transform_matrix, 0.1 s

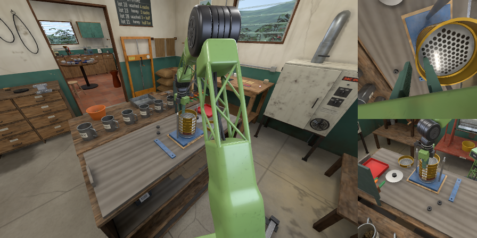R 845 13 196, 0 0 -100, -86 -51 0, 28. Base. Head -10 33. Camera 28 179 681, 83 -15 -54, -18 -98 0
matrix: 0.510 -0.860 0.000 0.845 -0.860 -0.510 0.000 0.013 0.000 0.000 -1.000 0.196; gripper: 0.028
base: 0.000 0.000 0.000
head: -0.176 0.576

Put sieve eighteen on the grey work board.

gripper: 0.000
